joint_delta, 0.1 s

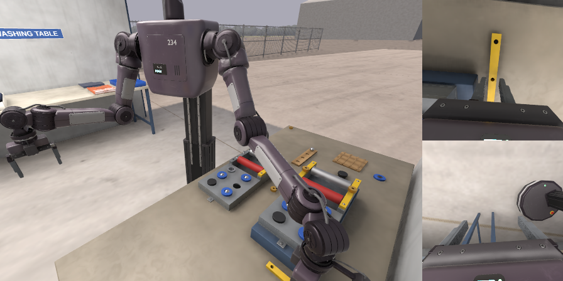R joints 14 8 17 91 13 -107 81, 490 -392 166, 0 0 -100, -93 38 0, 110. L joints 24 22 38 47 -10 -79 33, 460 579 34, 0 -1 -100, 92 -40 0, 28. Torso joints 915. Base. Camera 797 463 619, -81 -34 -48, -39 92 0

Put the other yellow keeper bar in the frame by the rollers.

L509508490455506536497500
